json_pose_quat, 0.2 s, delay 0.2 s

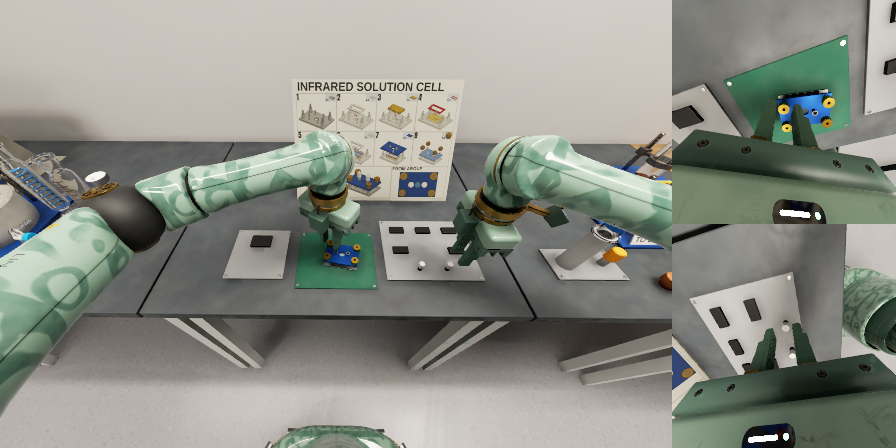R 460 -251 68, 1 0 -100, -100 0 -1, 24. L 507 16 46, 0 -1 -100, -52 -85 1, 22. Base. Head 1 49. Camera 192 1 461, 66 1 -75, 1 -100 0
{"right": {"position": [0.460, -0.251, 0.068], "rotation": [0.003, -0.708, 0.706, -0.005], "gripper": 0.024}, "left": {"position": [0.507, 0.016, 0.046], "rotation": [0.005, 0.962, -0.272, 0.000], "gripper": 0.022}, "base": [0.000, 0.000, 0.000], "head": [0.009, 0.851]}

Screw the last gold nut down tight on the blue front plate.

{"left": {"position": [0.507, 0.016, 0.047], "rotation": [0.006, 0.979, 0.202, 0.000]}}
